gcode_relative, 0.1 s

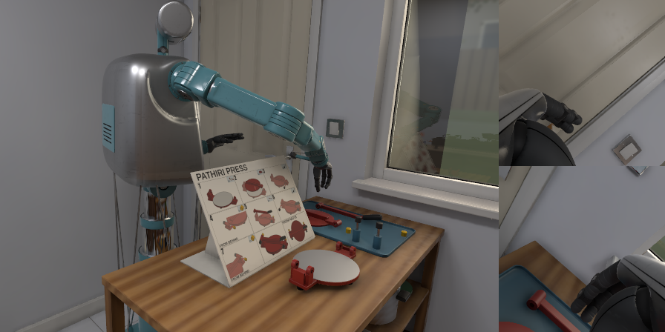R 554 -304 125, 12 10 -99, 95 27 15, 28, tips 15 26 125, 21 69 125, 4 69 125. L 389 74 273, 55 -82 17, -81 -57 -11, 96, tips 15 12 123, 21 -106 124, 4 -106 125. Base. Camera -412 -1190 466, 56 80 -21, 82 -56 4

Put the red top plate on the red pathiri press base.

T1 G91 G1 X-10.6 Y-2.9 Z-12.3 A-0.4 B2.0 C-0.6 S27.9
